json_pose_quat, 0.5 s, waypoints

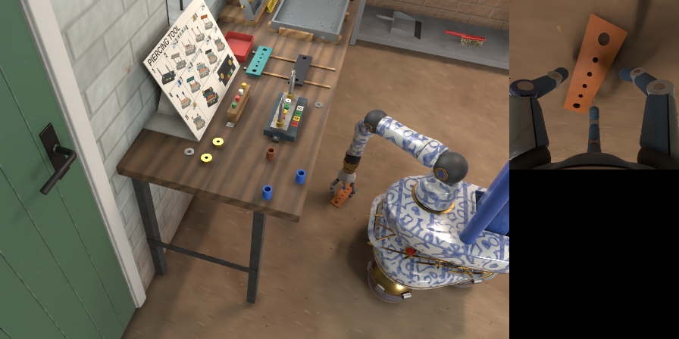R 366 -296 41, 0 0 -100, 86 -51 0, 85, tips 0 -51 147, 44 25 147, -43 25 147. Base. Camera 474 1167 1745, 16 -64 -75, -96 -29 5
{"arm": {"position": [0.366, -0.296, 0.041], "rotation": [0.000, -0.869, -0.495, 0.002], "gripper": 0.085, "thumb": [0.000, -0.051, 0.147], "index": [0.044, 0.025, 0.147], "middle": [-0.043, 0.025, 0.147]}, "base": [0.000, 0.000, 0.000]}

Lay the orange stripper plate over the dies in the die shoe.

{"arm": {"position": [0.366, -0.302, 0.041], "rotation": [0.000, -0.832, -0.555, 0.001], "gripper": 0.086, "thumb": [0.000, -0.052, 0.147], "index": [0.045, 0.025, 0.147], "middle": [-0.044, 0.026, 0.147]}}
